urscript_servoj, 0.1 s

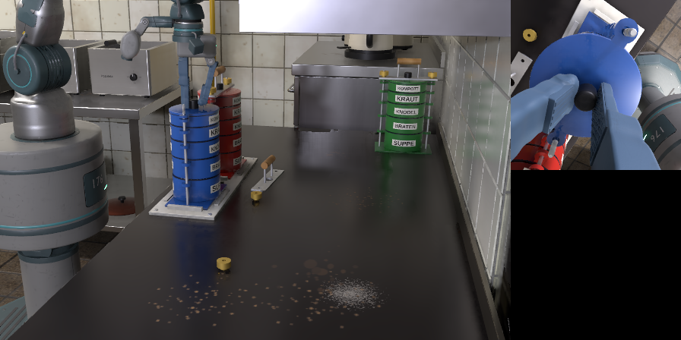R joints 19 13 113 -1 55 -118, 458 -153 232, -2 -1 -100, -99 -17 2, 19. Torso joints 19. Base. Camera 770 -1426 505, -12 94 -32, 99 13 0
servoj([0.3329, 0.2222, 1.9687, -0.0233, 0.9630, -2.0585])
rq_move(202)
set_torso([0.019])
set_base([0.000, 0.000, 0.0000])

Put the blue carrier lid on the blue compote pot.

rq_move(255)
set_base([0.000, 0.000, 0.0001])
